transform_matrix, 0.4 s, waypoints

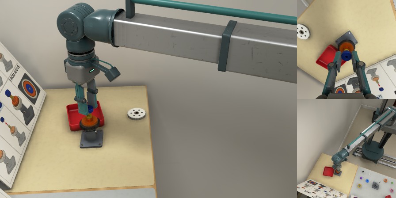R 855 -358 113, 0 0 -100, 55 83 0, 25. Camera 733 430 634, -4 -84 -54, -100 5 -1
matrix: -0.833 0.553 0.002 0.855 0.553 0.833 -0.003 -0.358 -0.003 -0.001 -1.000 0.113; gripper: 0.025

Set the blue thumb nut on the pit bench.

matrix: -0.885 -0.466 0.003 0.855 -0.466 0.885 0.001 -0.359 -0.003 -0.001 -1.000 0.113; gripper: 0.000
